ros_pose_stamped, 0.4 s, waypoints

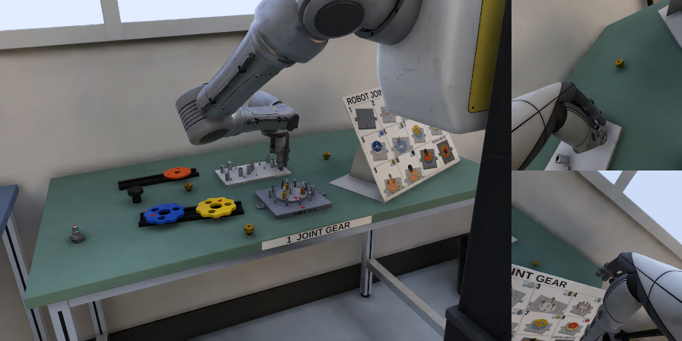R 559 -359 353, 0 0 -100, 100 0 0, 104, tips 9 -10 133, 25 112 135, 7 113 135, -11 113 131. L 701 62 34, 0 1 -100, -79 61 0, 9, tips 16 -36 134, 25 -61 136, 6 -62 135, -11 -43 71. Base. Camera -458 552 514, 88 -30 -37, -35 -94 -5
right_pose: {position: {x: 0.5595, y: -0.3591, z: 0.3533}, orientation: {x: -0.707, y: -0.707, z: 0.001, w: 0.001}}
right_gripper: {position: 0.1037}
right_thumb: {thumb_x: 0.0088, thumb_y: -0.0100, thumb_z: 0.1331}
right_index: {index_x: 0.0249, index_y: 0.1123, index_z: 0.1349}
right_middle: {middle_x: 0.0065, middle_y: 0.1127, middle_z: 0.1353}
right_ring: {ring_x: -0.0114, ring_y: 0.1131, ring_z: 0.1313}
left_pose: {position: {x: 0.7011, y: 0.0624, z: 0.0344}, orientation: {x: -0.443, y: 0.897, z: 0.003, w: 0.001}}
left_gripper: {position: 0.0091}
left_thumb: {thumb_x: 0.0162, thumb_y: -0.0365, thumb_z: 0.1341}
left_index: {index_x: 0.0255, index_y: -0.0612, index_z: 0.1360}
left_middle: {middle_x: 0.0064, middle_y: -0.0623, middle_z: 0.1355}
left_ring: {ring_x: -0.0107, ring_y: -0.0434, ring_z: 0.0711}
base: {forward: 0.0000, left: 0.0000, turn_left: 0.000}

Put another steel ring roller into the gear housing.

right_pose: {position: {x: 0.5597, y: -0.3594, z: 0.3532}, orientation: {x: -0.707, y: -0.707, z: 0.000, w: 0.001}}
right_thumb: {thumb_x: 0.0088, thumb_y: -0.0099, thumb_z: 0.1331}
right_index: {index_x: 0.0249, index_y: 0.1122, index_z: 0.1349}
right_ring: {ring_x: -0.0114, ring_y: 0.1131, ring_z: 0.1314}
left_pose: {position: {x: 0.7009, y: 0.0618, z: 0.0332}, orientation: {x: -0.443, y: 0.897, z: 0.003, w: 0.002}}
left_gripper: {position: 0.0000}
left_thumb: {thumb_x: 0.0166, thumb_y: -0.0442, thumb_z: 0.1318}
left_index: {index_x: 0.0248, index_y: -0.0552, index_z: 0.1344}
left_middle: {middle_x: 0.0064, middle_y: -0.0576, middle_z: 0.1346}
left_ring: {ring_x: -0.0107, ring_y: -0.0434, ring_z: 0.0697}
base: {forward: -0.0002, left: -0.0001, turn_left: 0.000}
